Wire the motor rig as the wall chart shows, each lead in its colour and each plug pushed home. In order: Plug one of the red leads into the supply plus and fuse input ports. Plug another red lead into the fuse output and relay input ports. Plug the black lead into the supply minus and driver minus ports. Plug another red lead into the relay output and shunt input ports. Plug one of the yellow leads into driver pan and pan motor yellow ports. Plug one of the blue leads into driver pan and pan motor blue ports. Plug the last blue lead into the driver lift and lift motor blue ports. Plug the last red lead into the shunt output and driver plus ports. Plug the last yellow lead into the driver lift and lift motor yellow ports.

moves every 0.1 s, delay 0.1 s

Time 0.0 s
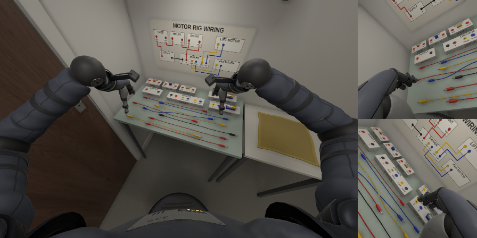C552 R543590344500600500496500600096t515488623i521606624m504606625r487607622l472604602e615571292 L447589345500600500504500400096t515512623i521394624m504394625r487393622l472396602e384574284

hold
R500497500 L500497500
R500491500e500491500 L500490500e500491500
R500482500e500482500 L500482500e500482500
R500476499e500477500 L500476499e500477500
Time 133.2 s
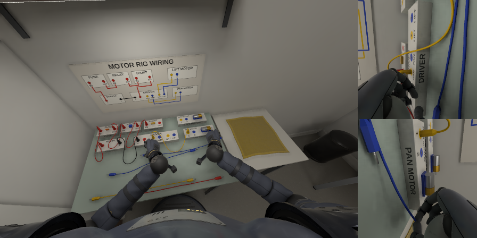C552 R558660336565570528460500592000t517539608i519552608m507545563r490543556l478542551e599621250 L456661319431571516478500403006t518469606i518438608m506457574r490460566l478461559e426632232

L502517491500504500500
L502516493500503500500t500496500i500504500
L501515496500502500500i501505500
L501512499t500496500i501505500
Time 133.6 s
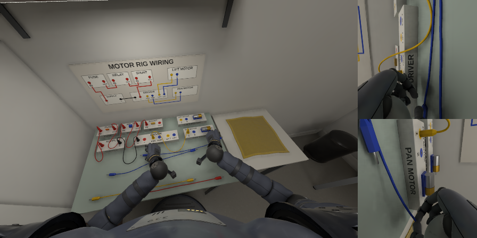C552 R558659336565570528460500592000t517539608i519552608m507545563r490543556l478542551e599621251 L457667317432571519473500404003t518467607i518439608m506457574r490460566l478461559e424631229

L500507500i501505500
Lt500498500i500505500
Li500505500
L500504498t500498500i500505500
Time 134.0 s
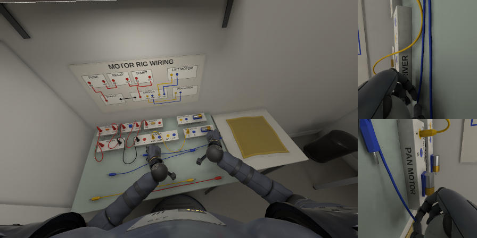C552 R558660336565570529460500592000t517539608i519552608m507545563r490543556l478542551e599621251 L457669317432570520473501404000t517463606i519444608m506457574r490460566l478461559e424631229

Lt500497500i501505500
Lt500496500
Lt500496500i501505499
L499503498t500495500
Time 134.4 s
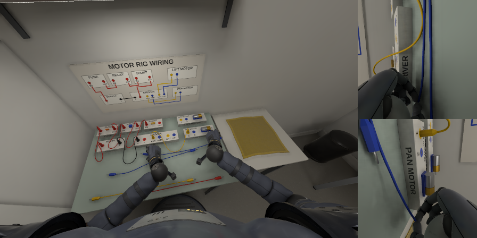C552 R558660336565570528460500592000t517539608i519552608m507545563r490543556l478542551e599621251 L457668317432570520473501404000t517461607i519447608m506457574r490460566l478461559e424631229

L500499498499498500500t500495499i500505499e501500502
L501493497499495500500t501499498i500502499e505501503
L502484498500493500500t501495496i501505497m500500499r500500499
L503479498500492500500t501493496i501506496m500500497r500500497l501499497
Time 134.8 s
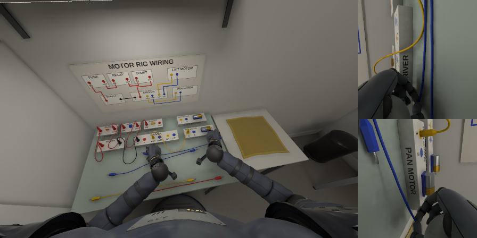C552 R558660336565570528460500592000t517539608i519552608m507545563r490543556l478542551e599621250 L458665316431571515479500402000t517461607i519447608m506457574r490460566l478461559e427632230

L503482499500493500500t501495498i501504498m500500497
L502487499500495500500m500500497r500500497
L500493499m500500497r500500497l500500498
Lm500500497r500499498
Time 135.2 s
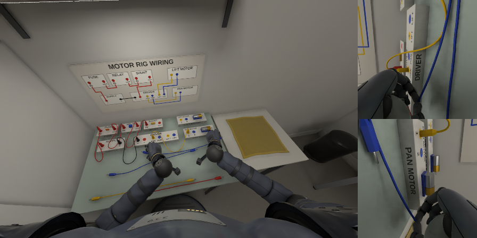C552 R558660336565570528460500592000t517539608i519552608m507545563r490543556l478542551e599621250 L458660315430571510486500401000t517461607i519447608m506457570r490460562l479460556e431633231

Lr500499498l500499498
Lm500499498
R500499500500500501500t501510494i502491494 L500500500t501494497i501505497r500499499
R498496500499500503500t502515490i503487491m500500501r500500501 L500497501499500498500t501491495i501507496r500499498l500500499
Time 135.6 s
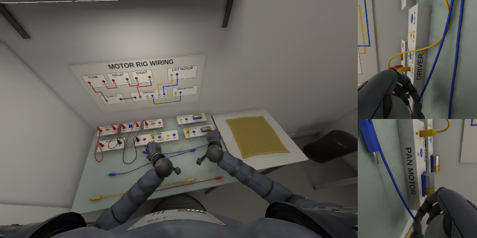C552 R558659336565571528460500592000t517539608i519552608m507545563r490543556l478542551e599621250 L458660315430571510486500401000t517461607i520447608m506456567r490459560l479459554e431633231

R496492500497500506500t503517488i504485489 L499492502498500494500i501508495m500500498l500499498
R493487500495500510500r499500500 L498486503497501489500t501491495m500500497r500499498
R490482500494500513500t502513492i503489493m500500499r500500499 L497482503497502485500r500499498l500499498
R488479500493500516500t501509495i501493496 L497480504496502483500m500499498
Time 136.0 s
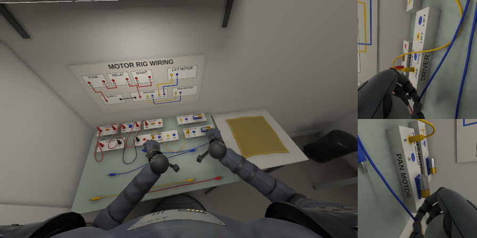C552 R554654336552582523460500592000t517539607i519551608m507545563r490543556l478542551e600620252 L458654316444583508484498401000t517460607i519448608m506456564r490458557l478458552e429633231

R488478500492500517500 L496479504496502482500r499499498
R488479500492500517500 L496478504496502482500t501489494i502509495
R488479500492499517500 L496479504495502482500t501491495i502508496
R486481500492499517500 L496481505495502482500t501489494i502509495
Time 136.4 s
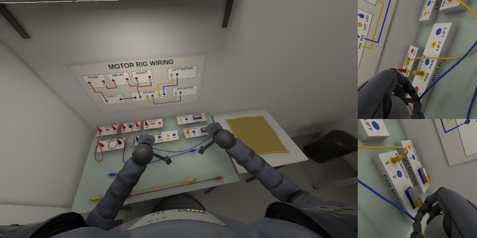C552 R548646335532594514459501591000t517539608i519551608m507545562r490543556l478542551e601619255 L457646318465594503481497402000t518460607i520448608m506455563r489457556l478458551e427632233

R484482500492500517500 L496482505496502482500t501490494
R482484499492500517500 L496484504496502482500t501489493i500510493
R480485499492500517500 L496486503495502482500t502492495i502508495m500500499
R478487499493500517500e494502507 L496488503495503482500
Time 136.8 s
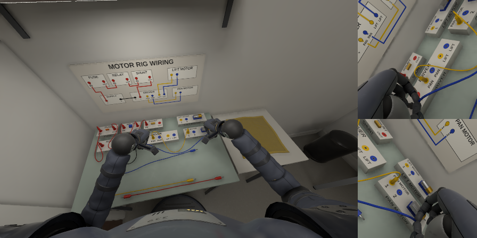C552 R538638335504600501459501591000t517539608i519551608m507545562r490543556l478542551e599619259 L457639319495600497476496403000t518459607i523449608m506455563r489457556l478458551e426632236

R476490499493500517500 L496490504496503482500t502491494i501509494
R473493499492500518500 L496492504496502481500i496506496
R470494498492500518500 L496493503495502481500t500492496
R469495497492500517500 L496495503495502482500
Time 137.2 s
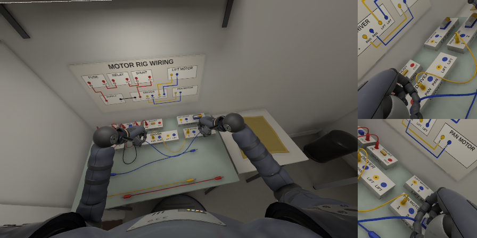C552 R525635333478597489458501591000t517539608i519551608m507545562r490543556l478542551e594621261 L456635321522597490472497404000t515459607i519448609m506455562r489457556l478458551e425632237

R469497498492499517500 L497497504495502482500t504491495i502508494
R471498500493500517500 L500499507496502482500t504492496i502508495
R475500503493500517500 L503501511496502482500e495498507
R487505512493500516500 L509505517496502483500e492497511
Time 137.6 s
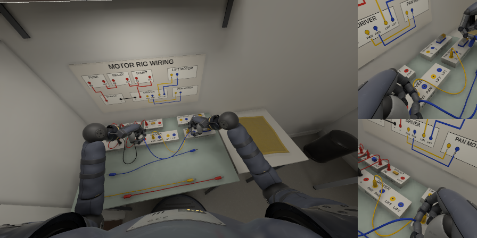C552 R514634333458588480458500591000t517539608i519551608m507545562r490543556l478542551e587625261 L457635323544588484468498405000t515459607i519448609m506455562r489457556l478458551e425631240

R500510522494500514500 L514509523496501486500t504491495i502509494e501498516
R515514529496500510500i502492495 L521512528497501490500t504492496i502508495e503498520
R524516531497500506500t502511493i502491494 L525515530499500493500t504490494i502509493e501497521
R524515527499500504500t502512492i503490493 L523516527500500496500t504489493i502511492
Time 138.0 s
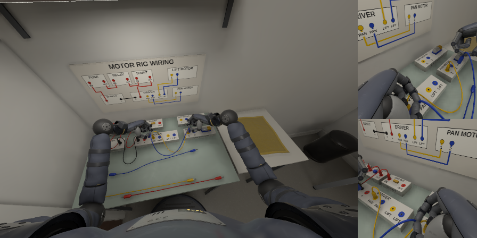C552 R518639344445579473457501590000t517539608i519551608m507545562r490543556l478542551e586624265 L465639334558579479466500406000t515459607i520448609m506455562r489457556l478458551e425630248

R518514521499500502500t502514491i503488492 L517515521500500498500t504487492i502512491e503497515
R512515514t502515490i503487491 L512514514t504486491i502513490e495496509
R507514509t502517489i503486490 L506514508t505485490i503514489e495498504
R503508504t503517488 L503509504t505484490i503515489
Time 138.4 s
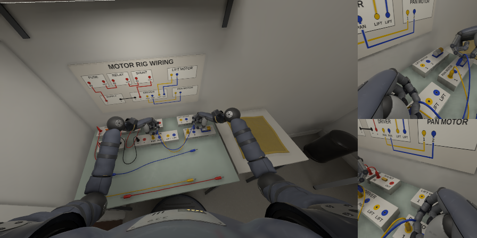C552 R523646351443578472457501590000t517539607i519551608m507545562r490543556l478542551e586622268 L471645341559578478466500406000t515459606i519448608m506455562r489457556l478458551e425629253

Rt502516490i503487491 Lt505485491i503513490
Rt502511493i502491494 Lt504490495i502509494l500500499
Lt504492496i501508495
Li502508495
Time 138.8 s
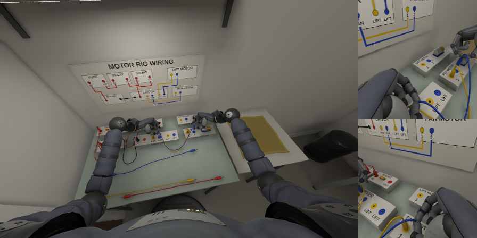C552 R524646351443578473457500590000t517539608i519551608m507545562r490543556l478542551e585622268 L471646342559578479466500406000t516459607i522449608m506455562r489457556l478458550e425629253

hold
hold
hold
hold
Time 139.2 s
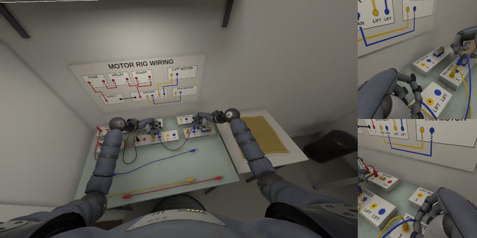C552 R524646351444578473457501590000t517539608i519551608m507545562r490543556l478542551e585622268 L471646342559578479466500406000t516459607i523449608m506455562r489457556l478458550e425629253

hold
R500503498 L501501498499500498500
R499505496 L503503497498500497500
R499506497t501509495i501493496 L504504497497500496500
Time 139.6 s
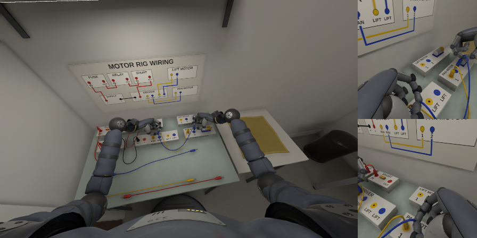C552 R524647350444578473457501590000t517539608i519551608m507545562r490543556l478542551e586623267 L472647341561576478466500406000t516459607i523449608m506455562r489457556l478458550e425629253

R500505499 L504503498497500496500
R501505500 L502504499
R501504501i502492495 L500505500499500499500
R501503501 L498506500
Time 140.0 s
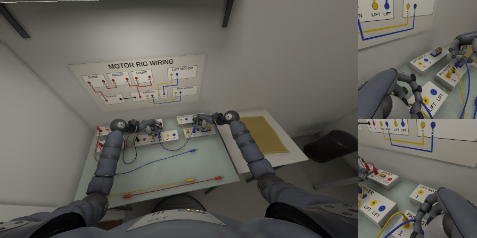C552 R524649350444578473457501590000t517539608i519551608m507545562r490543556l478542551e585623267 L473649340564573476466498406000t516459607i523449608m506455562r489457556l478458550e426629252

R501502501 L498505501500500499500
R501502501 L498503501499500499500
R500502501499500500500 L499501500499500498500
R500501500498500500500 L499500500499500498500
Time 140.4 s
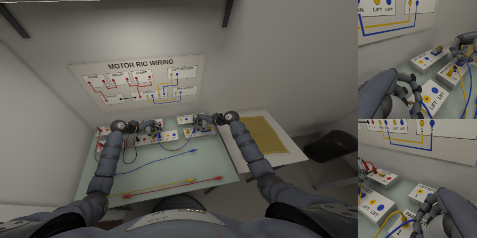C552 R524650351443578472457501590000t517539608i519551608m507545562r490543556l478542551e585623267 L472650341565572475466498406000t516459607i523449608m506455562r489457556l478458550e426629253

R500501500 L499501501499500498500
R500501501499500500500 L499501501499500499500
R499501501498500499500 L499501501498500499500
R499502501t501511493i502491494 L499501501498500498500
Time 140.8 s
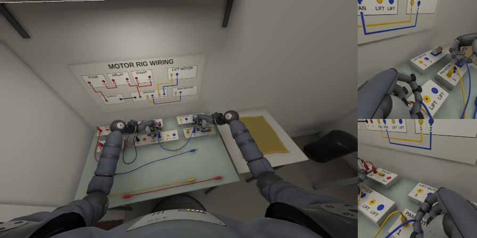C552 R524650351444577470457504590000t517539608i519551608m507545562r490543556l478542551e585622269 L472650341567569473466496406000t516459607i523449608m506455562r489457556l478458550e426629253

R499502501499500500500i502490494 L499501501499500498500
R500502500498500500500t501512492i502490493 L499501501499500498500
R500502500t502514491i503488492 L499501501499500498500
Rt502515490i503487491 L499502501499500498500
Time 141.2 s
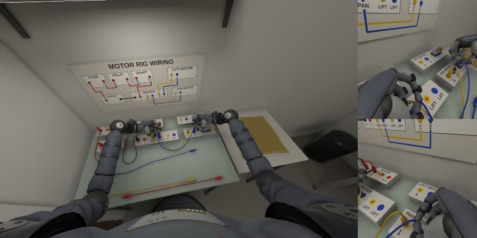C552 R524650351444577469457505590000t517539607i519551608m507545562r490543556l478542551e585622269 L472650341569567472466496406000t516459607i523449608m506455562r489457556l478458550e426629254

R499502500499500500500t502517489i503486490 L500502500499500498500
Ri503485490 L500501500499500499500t502490494
R500502500499500500500 Lt503488493i498509494
Lt503487492i498511493
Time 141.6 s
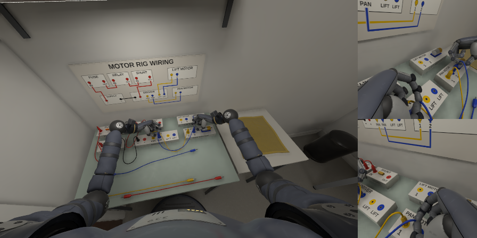C552 R524651352444576468457506590000t518539607i519551608m507545562r490543556l478542551e584622270 L472650341570566472466496406000t515459607i521448608m506455562r489457556l478458550e426629254

Lt503489493i499510493
L500502500t505487492i502512492
Lt505486491i502513491
Lt505484490i503514490
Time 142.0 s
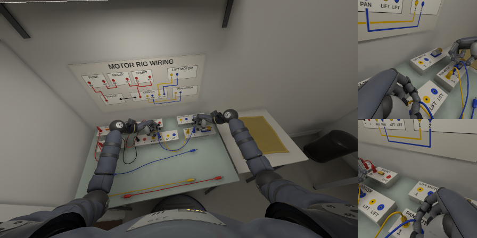C552 R524651352444576468457506590000t518539607i520551608m507545562r490543556l478542551e584622270 L471650341570566472466496406000t514459607i519449608m506455562r489457556l478458550e426629255

Li503515489
R500504500 L500504500t506484489
R500508500 L501509500
R500513500 L501513500
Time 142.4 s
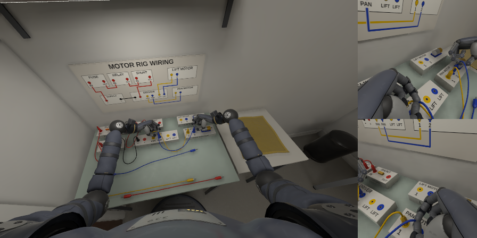C552 R524652352444576468457506590000t518539607i520551608m507545562r490543556l478542551e584622270 L472651342570566472466496406000t515459606i520449608m506455562r489457556l478458550e426629255

R499514501 L501515500
R500516500 L500517500e496499498
R500519500499500499500 L500520500
R500517501 L499519500t505484491
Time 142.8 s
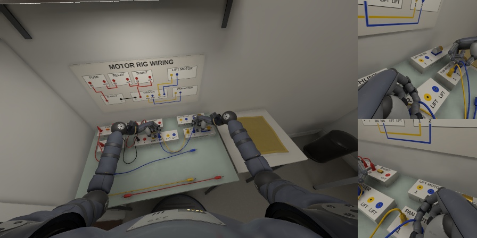C551 R523654353443576469458505590000t518539606i520551607m507545562r490543556l478542551e583623272 L472654343570566473466498406000t515460605i520449606m506455562r489457556l478458550e425629256

R500517500t502517490 L499519500i503514491
R500517500i503486491
hold
hold
R500511500 L499512500
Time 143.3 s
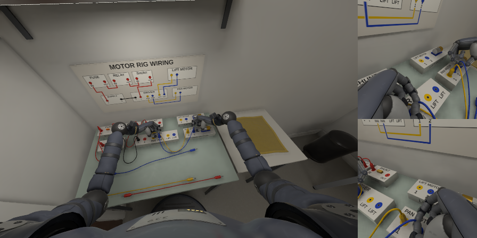C551 R523654354443577470458505590000t518539606i519551606m507545562r490543556l478542551e583623272 L472654344570566473466498406000t515460604i520449606m506455562r489457556l478458550e425629257

R500505500 L499506500
R500500500 L499501500
R500497500 L499498500i503513492m500500501l500500501
R501497500t501511493i502492494m500500502r500499502l500499501 L499497500t505489494i502507494m500501503r500501502l501500501
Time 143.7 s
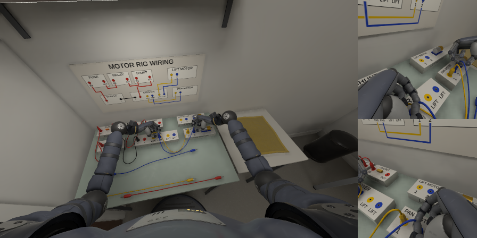C552 R524653351444577468457507590000t518539607i519551607m507545562r490543556l478542551e584622270 L472653341570566472466496406000t514460606i519449607m506455562r489457556l477458550e425629254

Rt501500498i500504498m499499507r500499504l500499503 Lt504501498i500496498m500503505r500501504l501501503
R500498500t500492499i499512500m499500507r500497507l501497506 Lt503510500i498488500m500500507r501502508l501502507
Rt500490500i498513500m499499509r500498507l501498507 Lt504512501i498487501m500500506r500501505l501502505
Rt500490501r500499505 Lm500500504
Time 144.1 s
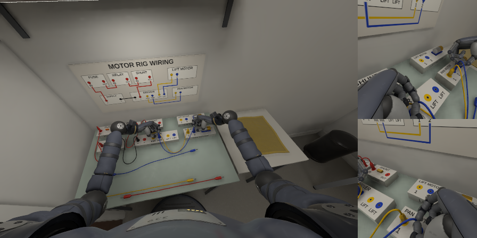C552 R524653352444577468457507590004t518533606i518561607m506544570r490540563l479539557e584622270 L472652342570566472466496406004t517467606i518439607m506456569r490459563l478460557e425629254

Rt500496500i499503500m500499504r500500502 Lt500504500m500500502r500500502l500500502
Rr500500502 Li500499500m500500504
Rt500501500 Lt500499500i500501500r500500502
Ri500499500 Lr500500502l501500501
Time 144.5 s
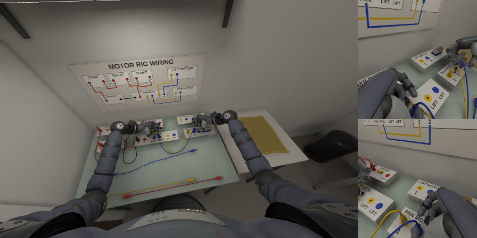C552 R524653352444577468457507590009t518529606i518564607m506543574r490540566l479539559e584622270 L472652341570566472466496406010t517471606i517435608m507456573r490459565l478460558e425629254

R501500500
L499500500r500501501
R501499500 L499499500500500501500
R502496501501500498500 L497495501501500503500
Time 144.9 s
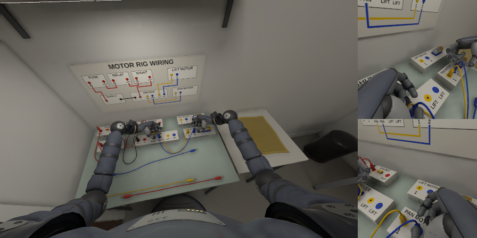C552 R524653352444577468457507590009t518530607i518564607m506543574r490540566l479539559e584622270 L471652341570566472466495406009t518470606i518436608m507456574r490460566l479460559e425628254

R504493503502500496500 L494491502502500505500
R506490504503500494500 L491488503503500508500
R507488504504500493500 L490486503504500510500
R507486503505500492500 L490484501503499510500
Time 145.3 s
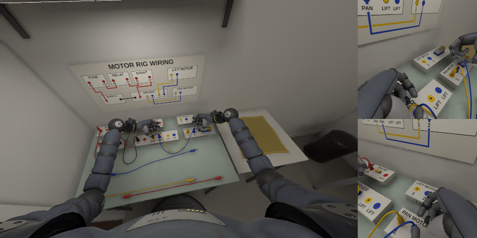C552 R526649353449581471458506590009t518530607i518564607m506543574r490540566l479539559e586621271 L468648343563573474466496406008t518470606i518436608m507456574r490460566l479460559e421627255

R506484500505500492500 L490481498502498511500
R502478496505500491500 L489478494501496513500
R498472492505499490500 L487476490501495515500
R494474487506499489500 L487480487500495516500
